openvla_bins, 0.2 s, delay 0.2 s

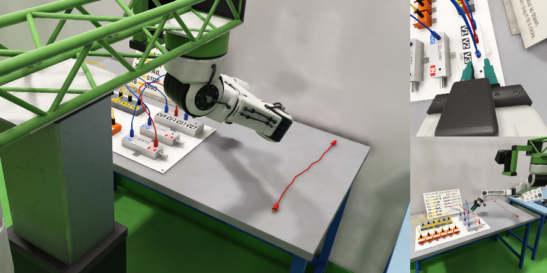R -35 -95 1805, -68 34 65, 52 -41 75, 26. Base. Camera 1813, 8 -85 -53

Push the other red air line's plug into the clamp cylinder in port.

153 121 98 119 144 124 69 128 128 128
